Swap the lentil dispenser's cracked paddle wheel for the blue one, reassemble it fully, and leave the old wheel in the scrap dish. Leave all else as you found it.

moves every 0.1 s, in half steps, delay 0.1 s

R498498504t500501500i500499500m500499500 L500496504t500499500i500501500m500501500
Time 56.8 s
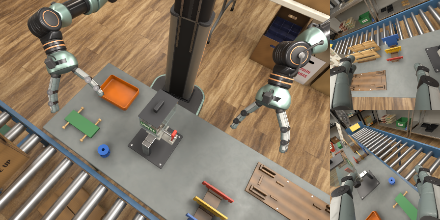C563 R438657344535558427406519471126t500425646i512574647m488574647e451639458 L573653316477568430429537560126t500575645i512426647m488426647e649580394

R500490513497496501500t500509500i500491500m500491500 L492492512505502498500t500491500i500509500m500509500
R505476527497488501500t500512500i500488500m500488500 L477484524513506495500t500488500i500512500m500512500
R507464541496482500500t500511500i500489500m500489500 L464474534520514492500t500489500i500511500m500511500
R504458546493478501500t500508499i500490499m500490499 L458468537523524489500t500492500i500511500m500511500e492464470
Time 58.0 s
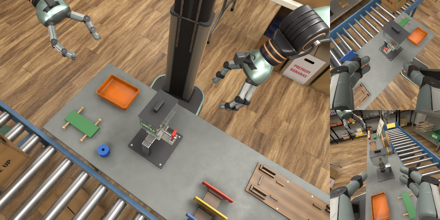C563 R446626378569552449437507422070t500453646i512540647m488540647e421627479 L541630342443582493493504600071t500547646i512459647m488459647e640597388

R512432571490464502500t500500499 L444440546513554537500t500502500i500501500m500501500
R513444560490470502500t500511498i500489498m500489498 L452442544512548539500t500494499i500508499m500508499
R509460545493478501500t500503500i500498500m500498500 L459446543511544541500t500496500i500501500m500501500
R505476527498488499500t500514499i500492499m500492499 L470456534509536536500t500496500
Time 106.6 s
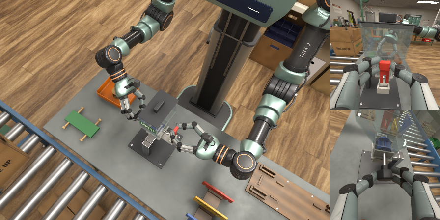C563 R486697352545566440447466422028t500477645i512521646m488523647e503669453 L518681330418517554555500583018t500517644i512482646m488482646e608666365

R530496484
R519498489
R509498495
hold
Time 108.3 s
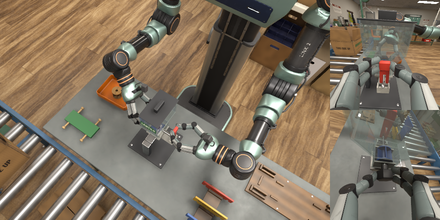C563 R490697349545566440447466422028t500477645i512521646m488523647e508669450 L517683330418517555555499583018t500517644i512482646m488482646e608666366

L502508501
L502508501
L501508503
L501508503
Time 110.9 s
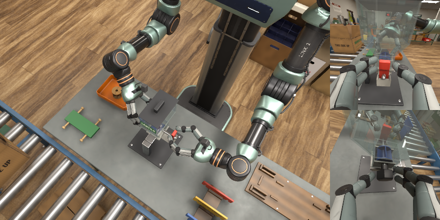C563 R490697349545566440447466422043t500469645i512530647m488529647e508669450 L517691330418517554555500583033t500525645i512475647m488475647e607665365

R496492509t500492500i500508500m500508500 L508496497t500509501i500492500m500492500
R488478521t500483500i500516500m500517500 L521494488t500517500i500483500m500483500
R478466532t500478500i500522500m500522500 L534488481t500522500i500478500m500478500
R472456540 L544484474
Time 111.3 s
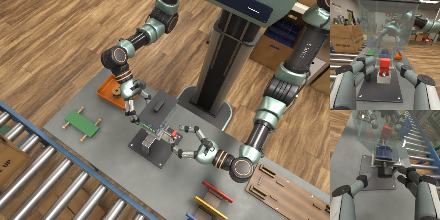C563 R488694352545566440447466422064t500459646i512540647m488540647e506669452 L520690328418517554555500583054t500536646i512465647m488465647e608665364

R467448546 L552474472
R462442551 L555462469
R466448548 L554454466
R475460537 L553452468
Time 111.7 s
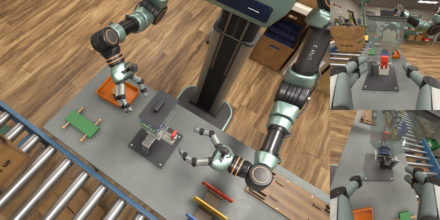C563 R480682363545566440447465422089t500446645i512553647m488552647e491665465 L533683320418518554555500583079t500549646i512452647m488452647e618663358

R487476523 L544460474
L534470481
R499496502 L520480487
hold
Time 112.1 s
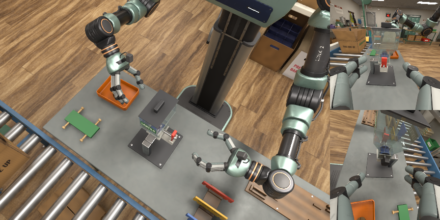C563 R478679366545566440447466422089t500446645i512553647m488552647e486663469 L540676315418518554555500583079t500549646i512452647m488452647e624661354

hold
L500498504
hold
hold
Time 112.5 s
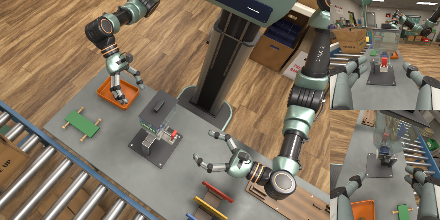C563 R478679366545566440447466422089t500446645i512553647m488552647e486663469 L540676315418517555555500583079t500549646i512452647m488452647e624661354

hold
hold
hold
hold
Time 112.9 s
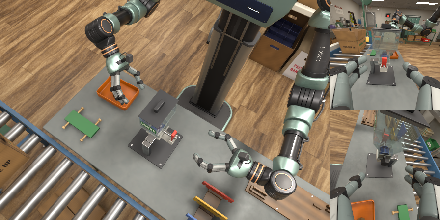C563 R478679366545566440447466422089t500446645i512553647m488552647e486663469 L540676315418517555555500583079t500549646i512452647m488452647e624661354

hold
hold
hold
hold
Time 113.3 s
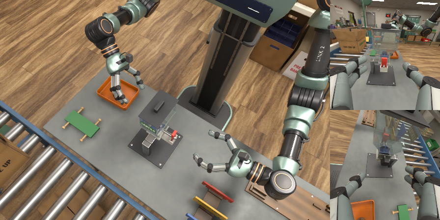C563 R478679366545566440447466422089t500446645i512553647m488552647e486663469 L540676315418517555555500583079t500549646i512452647m488452647e624661354

done
